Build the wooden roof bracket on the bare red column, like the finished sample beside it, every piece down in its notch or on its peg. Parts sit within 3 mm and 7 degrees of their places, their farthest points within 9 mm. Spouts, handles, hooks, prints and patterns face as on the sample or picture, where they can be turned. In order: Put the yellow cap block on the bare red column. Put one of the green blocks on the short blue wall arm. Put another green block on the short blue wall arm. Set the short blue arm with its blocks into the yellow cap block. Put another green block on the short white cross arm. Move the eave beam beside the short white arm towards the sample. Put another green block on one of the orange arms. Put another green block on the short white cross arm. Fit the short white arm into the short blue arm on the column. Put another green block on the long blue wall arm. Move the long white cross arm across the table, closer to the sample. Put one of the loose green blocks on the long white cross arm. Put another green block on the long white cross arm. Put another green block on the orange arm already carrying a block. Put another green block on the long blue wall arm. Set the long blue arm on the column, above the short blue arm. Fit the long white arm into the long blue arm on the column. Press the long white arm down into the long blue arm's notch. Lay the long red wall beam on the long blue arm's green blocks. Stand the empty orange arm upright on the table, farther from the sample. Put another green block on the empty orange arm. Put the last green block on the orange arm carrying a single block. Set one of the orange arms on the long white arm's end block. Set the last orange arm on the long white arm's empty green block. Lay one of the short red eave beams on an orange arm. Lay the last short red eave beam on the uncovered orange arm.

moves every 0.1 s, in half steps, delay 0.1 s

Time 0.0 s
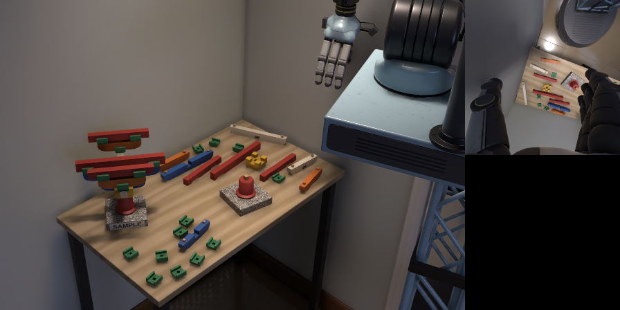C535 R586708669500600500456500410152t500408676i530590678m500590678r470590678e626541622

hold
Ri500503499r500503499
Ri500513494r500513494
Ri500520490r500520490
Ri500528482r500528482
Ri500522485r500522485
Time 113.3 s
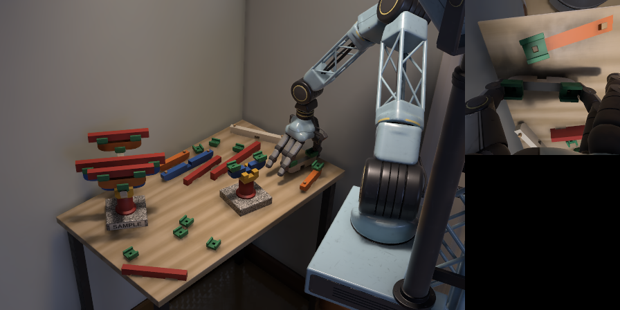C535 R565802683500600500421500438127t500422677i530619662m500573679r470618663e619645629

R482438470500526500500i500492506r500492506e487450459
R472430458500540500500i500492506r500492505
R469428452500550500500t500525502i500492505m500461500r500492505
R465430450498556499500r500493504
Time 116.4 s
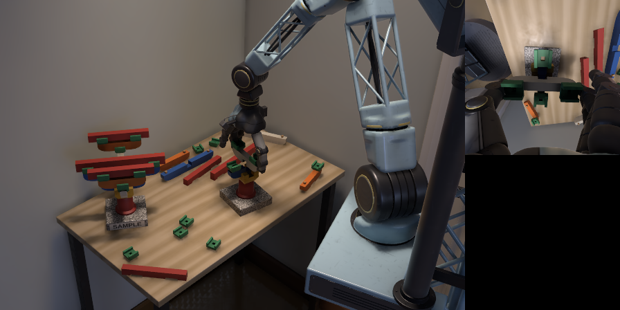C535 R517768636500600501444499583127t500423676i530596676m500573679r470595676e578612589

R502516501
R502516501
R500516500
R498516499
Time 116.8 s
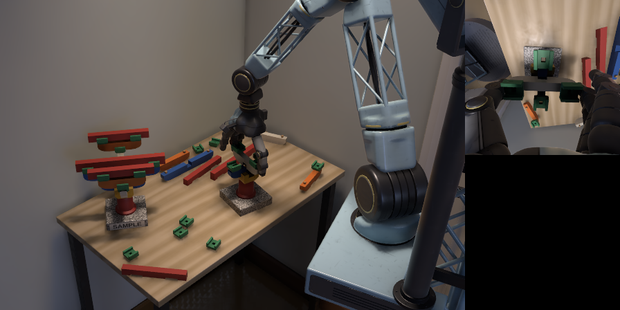C535 R517771636500600501444499583127t500423676i530596676m500573679r470595676e577613591

R498514499
R500510500
R500508500500502500500
R500508500
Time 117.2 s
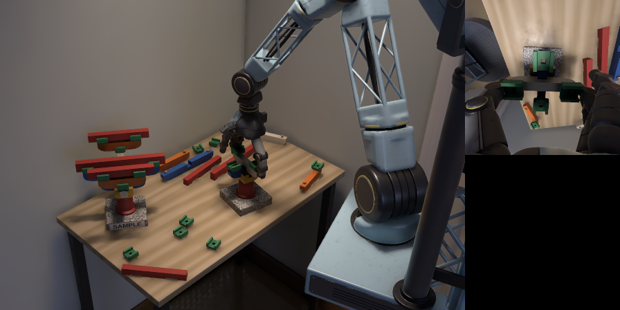C535 R517773636500600501444500583127t500423676i530596676m500573679r470595676e576614592

R500508500
hold
hold
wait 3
R500508500499500502500
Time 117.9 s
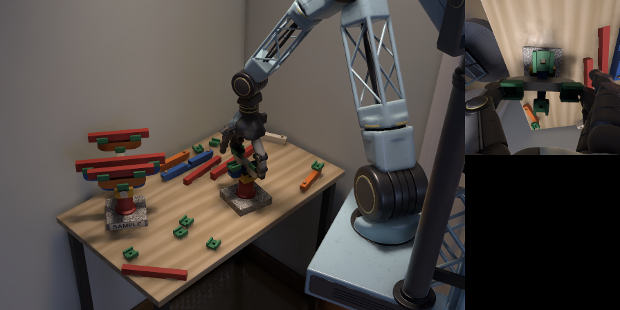C535 R517773636500600501445499583127t500423676i530596676m500573679r470595676e576614592

R500512500498500504500
R500514500498500504500
R500514500498500504500
R500512500497500505500
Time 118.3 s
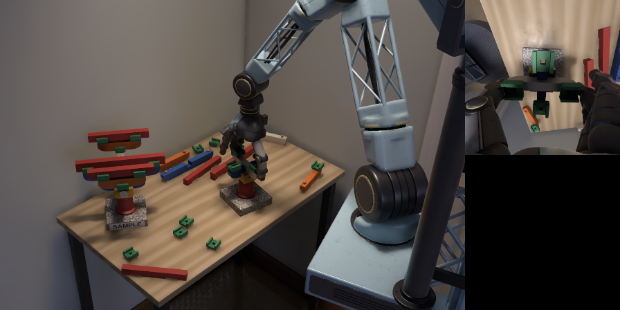C535 R517775636498600500445499583127t500423676i530596676m500573679r470595676e577615594

R500512500
R500512500
R499512497
R501510498
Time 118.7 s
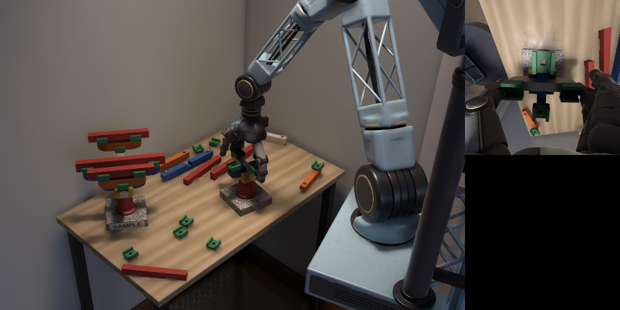C535 R517777636496600499445499583127t500423676i530596676m500573679r470595676e577616596

R500510500
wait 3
R500506500t500513502m500481502
R499502502t500499500m500500501
R499500502m500501500
hold
Rt500500501
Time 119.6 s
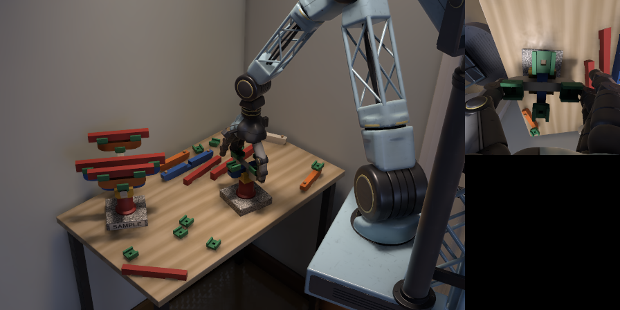C535 R517777636496600498445499583131t500421676i530596676m500575678r470595676e577616596

R500498500t500500501m500501500
R500486500t500497501m500503500
R498470499m500504501
R495448493m500502500
R491438484t500499500i500511494m500503500r500511494
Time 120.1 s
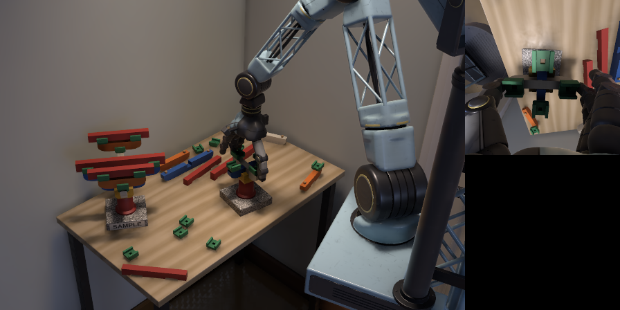C535 R517772636496600499445499583138t500418677i530596676m500579679r470595676e579613591

R476450465i500517491r500520489
R460476443i500517490
R444504423498498499500i500516489r500515491e474496484
R438522413t500499499i500513490r500512491
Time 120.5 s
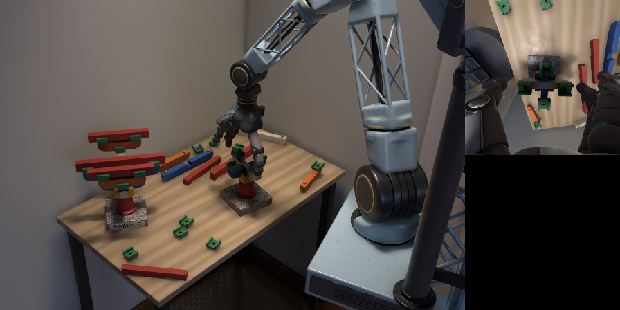C535 R510764627496600499445499583140t500417676i530612667m500581679r470613666e577610584

R444528418i500510492r500509492
R454526433r500505495
R468518454r500505496
R481512472i500501499r500503497
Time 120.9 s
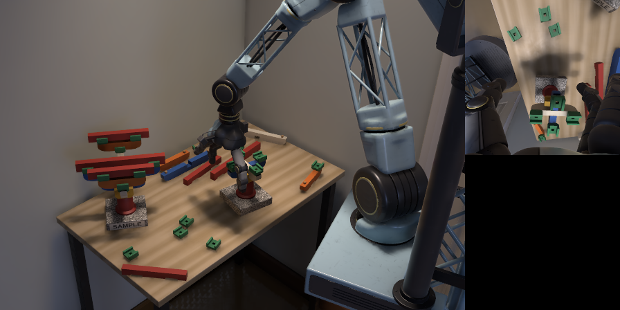C535 R499769611496600498444499583141t500416676i530623658m500581679r470619662e569611582

R490506485i500501499
R497504494r500505496
Rr500505496
Rr500508493
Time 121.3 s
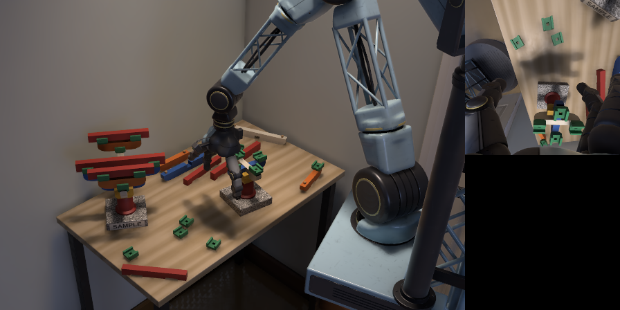C535 R497771608496600498444499583141t500416676i530624657m500581679r470620661e567611582

Rr500504496
hold
R500498500t500502500m500500499
R501488498t500506500m500496499
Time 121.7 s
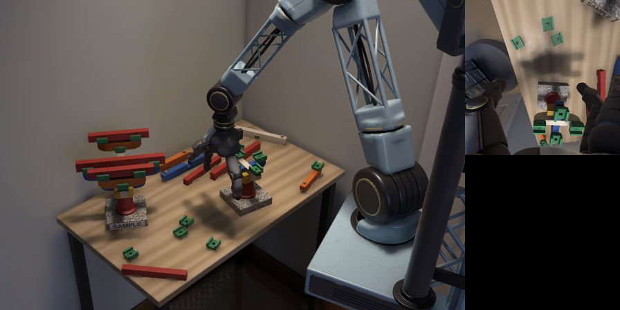C535 R497771608496600498444499583141t500416676i530624657m500581679r470625657e567611582

R500478496500502500500t500509500m500493499
R497476492501512498500t500511500m500490500
R498480487502524496500t500509500m500490500
R496486482503538495500t500507500m500489500
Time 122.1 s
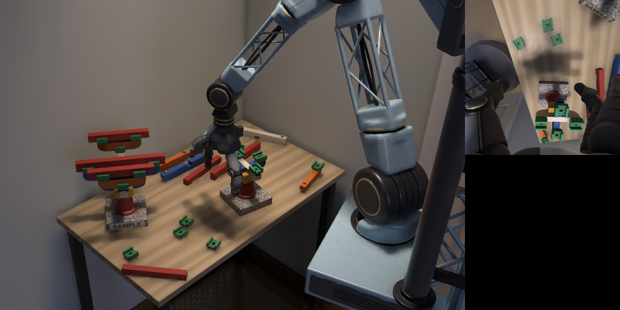C535 R497766607497600499449499586123t500426676i530624657m500572678r470625656e568609578

R496488478504550493500t500505500m500489500
R494490477504558493500t500506500m500488500
R494492477502560492500t500507500m500488500
R496494478501562489500t500508500m500488500e480500483
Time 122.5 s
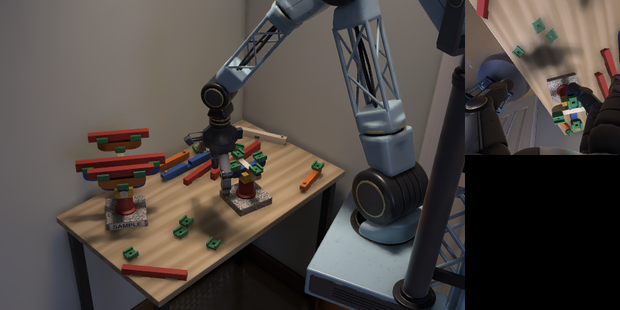C535 R496764602501600501485499599103t500433676i530624657m500559678r470625656e564607570

R494496477501562489500t500508500m500488500
R494496477498562490500t500509500m500489500
R494496477497560492500t500509500m500488500
R496498478496560491500t500509500m500488500
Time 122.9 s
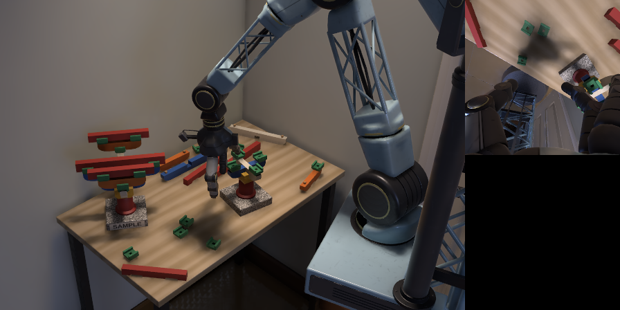C535 R495763597508600498531499595080t500441676i530624657m500545678r470625656e560608567

R496500478496562491500t500509500m500489500
R496500478496562491500t500509500m500495500
R497500480493560492500t500511500m500496500
R498502478492560494500t500512500
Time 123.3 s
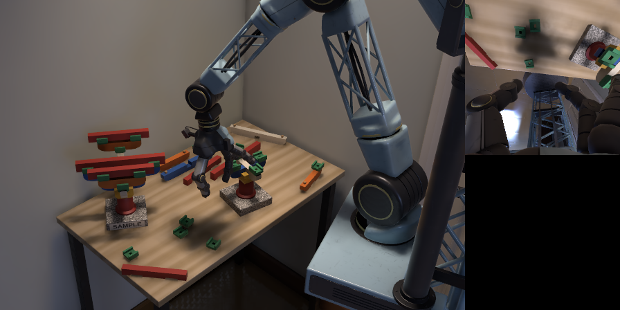C535 R494763592512599490570498571060t500451676i530624657m500534678r470625656e556609566

R497504480491562495500t500512500
R498506478491562495500t500502499m500496499r500499501e500504509
R498510478491560495500t500508498i500495504m500485497r500495505e501502512
R499514481490560497500t500502500i500501500m500500501r500500501
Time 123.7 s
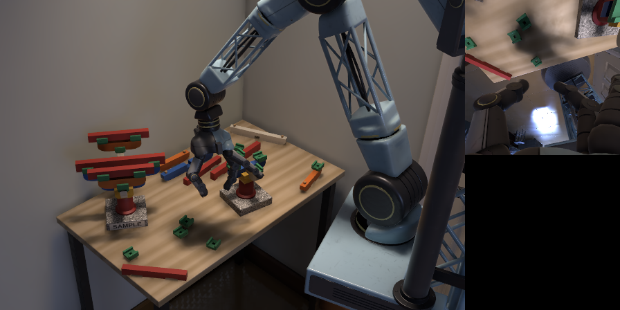C535 R494764587509597479595498532047t500461676i530624657m500531677r470625657e555609567

R499516481491560500500t500502500i500501499m500500501
R499522481491562500500t500502501m500508502
R500532482491560500500m500504500
R500552482490556502500m500503500
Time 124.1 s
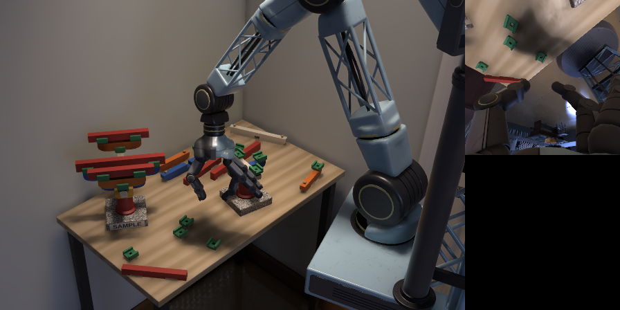C535 R493768583499596471599497487043t500464676i530624657m500530678r470623658e555610569

R501570485492550503500
R500588491496534503500
R501596494499516502500e458552571
R502582496499504502500e465550565
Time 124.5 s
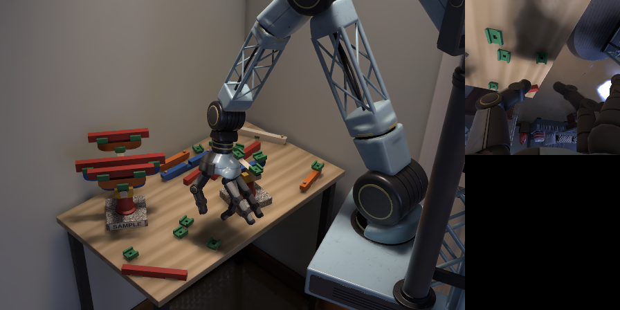C535 R493784580488594468590497457043t500465676i530624657m500532678r470623658e547618580

R500558500
R500534500
R500518500
R500506500
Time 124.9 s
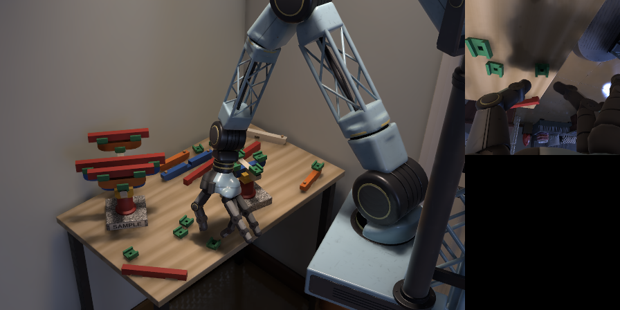C535 R493796580487594468590497457043t500465676i530624657m500532678r470623658e543624587

hold
hold
R500500500
hold
hold
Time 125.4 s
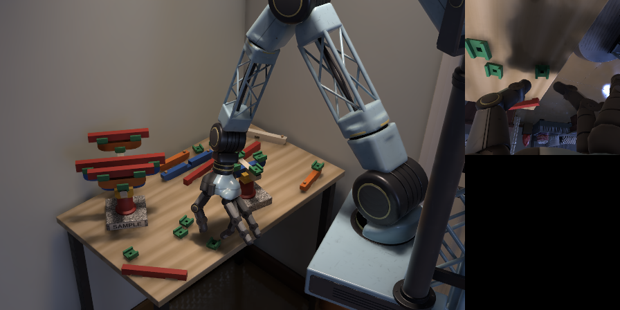C535 R493796580487594468590498457043t500465676i530624657m500532678r470623658e543624587

R502514501
R502530501
R499542502
R499544502
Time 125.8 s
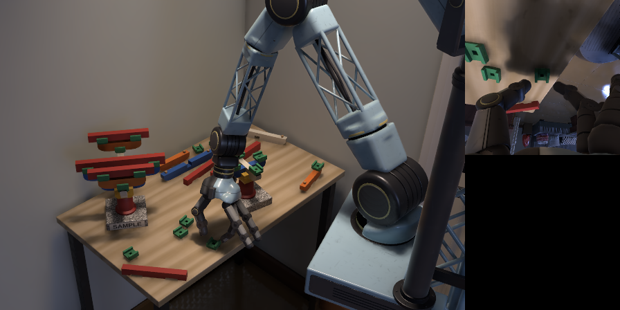C535 R493802580487594468590498457043t500465676i530624657m500532678r470623658e541628591

R502536501
R502524501
R500510500
hold
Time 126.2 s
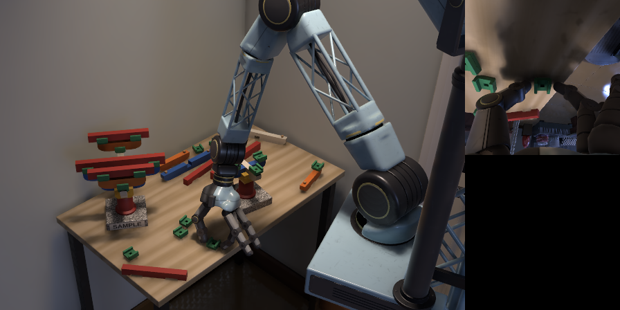C535 R493807580487594468590498457043t500466676i530624657m500532678r470623658e539632595

hold
R501500498t500503500m500497500
R501498498t500506500m500493500
Rt500510500m500490500
R500498500t500501500m500499500
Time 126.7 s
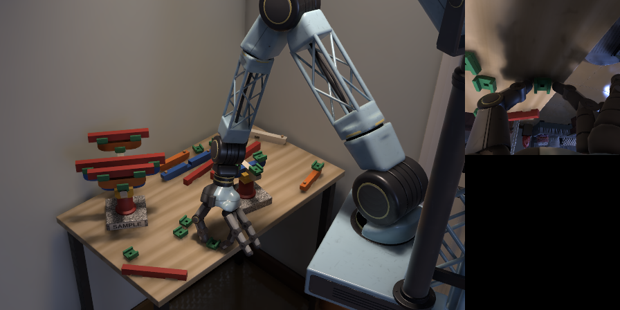C535 R493807580487594468590498457032t500471676i530624657m500526678r470623658e539632595

Rt500506498i500497502m500491497r500499500
R500496500t500513495i500494505m500479492r500497503
R500484500t500521492i500493506m500468486r500493505
R499468502t500521492i500492506r500493506
